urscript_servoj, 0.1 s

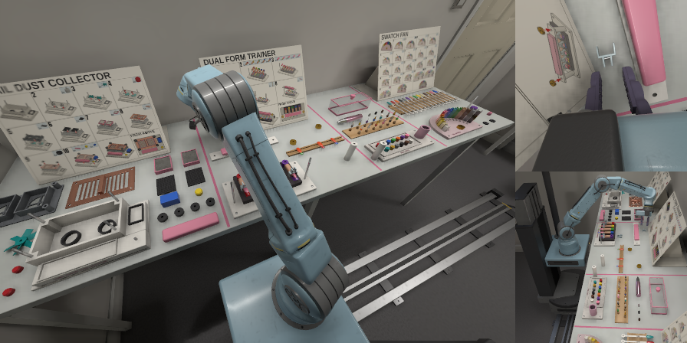R joints -20 39 -14 77 -41 88 89, 623 37 44, -8 -41 -91, -98 19 0, 28. Torso joints 296. Base. Camera 12 155 501, 61 -26 -75, -38 -92 0
servoj([-0.3411, 0.6779, -0.2420, 1.3492, -0.7193, 1.5322, 1.5513])
rq_move(156)
set_torso([0.296])
set_base([0.000, 0.000, 0.0000])

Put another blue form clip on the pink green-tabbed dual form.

servoj([-0.3317, 0.6819, -0.2403, 1.3942, -0.7004, 1.4691, 1.5831])
